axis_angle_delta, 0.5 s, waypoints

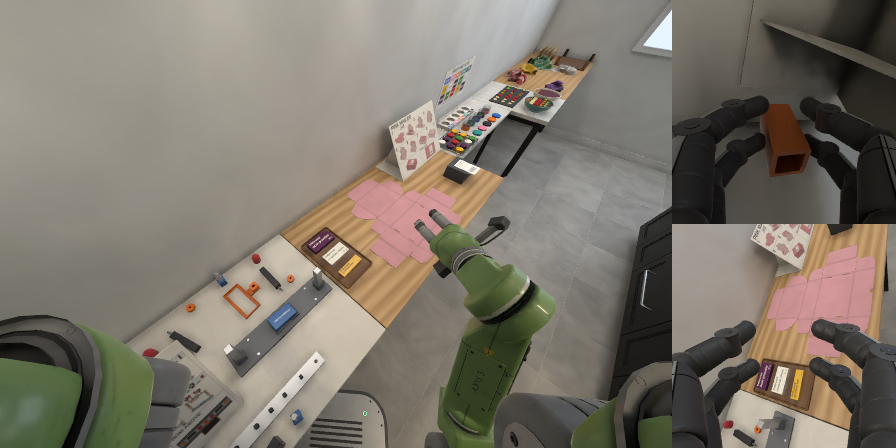R 454 -199 1248, 87 0 -50, -31 -79 -53, 45, tips 19 -30 147, 18 30 147, -18 30 147, -18 -30 146. L -58 672 914, -36 -29 -89, -36 -83 42, 24, tips 19 20 146, 18 -20 146, -18 -23 147, -18 21 147. Base. Camera 107 8 1667, 64 4 -77, 7 -100 0

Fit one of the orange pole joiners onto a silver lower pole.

right position: 0.0 0.0 0.0; rotation: 0.90 0.43 0.00 0.1; gripper: 4.5; thumb: 0.0 0.0 0.0; index: 0.0 0.0 0.0; middle: 0.0 0.0 0.0; ring: 0.0 0.0 0.0
left position: 4.5 -0.9 1.3; rotation: -0.06 -0.15 -0.99 8.9; gripper: 2.5; thumb: 0.0 0.0 0.0; index: 0.0 0.0 0.0; middle: 0.0 1.4 -0.5; ring: 0.0 -1.1 -0.4
base: 0.0 0.0 0.0
